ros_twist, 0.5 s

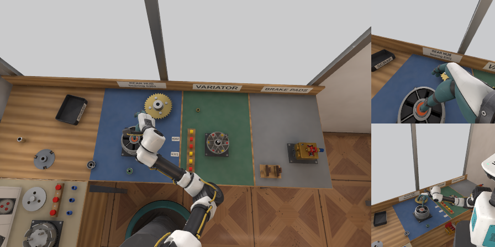R 492 -389 125, 38 35 -85, 68 -73 0, 86, tips 15 -5 124, 24 94 126, 6 96 125, -10 40 66, -22 40 59. Base. Camera 112 -332 1074, 23 -23 -95, -70 -72 1

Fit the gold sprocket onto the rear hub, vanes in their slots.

twist: {linear: {x: -0.002, y: -0.196, z: -0.047}, angular: {x: 0.10, y: -0.10, z: 0.00}}
gripper: {position: 0.067}
thumb: {thumb_x: 0.000, thumb_y: 0.007, thumb_z: 0.002}
index: {index_x: 0.000, index_y: -0.012, index_z: -0.001}
middle: {middle_x: 0.000, middle_y: -0.017, middle_z: -0.001}
ring: {ring_x: 0.000, ring_y: 0.000, ring_z: 0.000}
little: {little_x: 0.000, little_y: 0.000, little_z: 0.000}
cmd_vel: {linear: {x: 0.000, y: 0.000}, angular: {z: 0.000}}
